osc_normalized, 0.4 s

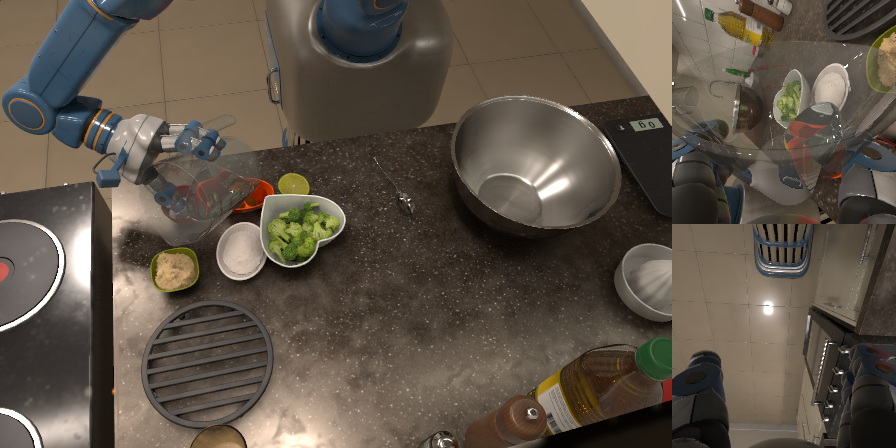R 447 31 261, 0 0 -100, 0 100 0, 115, tips 0 -72 116, 15 70 117, -15 70 117. L 353 410 124, -81 44 -39, 49 13 -86, 105, tips 0 68 117, 15 -61 118, -15 -58 119. Camera 283 901 752, -16 -50 -85, -97 22 5

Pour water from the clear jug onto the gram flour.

[0.000, 0.000, 0.000, 0.000, 0.000, 0.000, -1.00, 0.000, 0.000, 0.000, 0.000, 0.000, 0.000, 0.000, 0.000, 0.000, -0.002, 0.009, -0.012, -0.036, 0.022, 0.000, -0.56, 0.000, 0.000, 0.000, -0.009, 0.000, -0.003, 0.000, 0.000, 0.000]
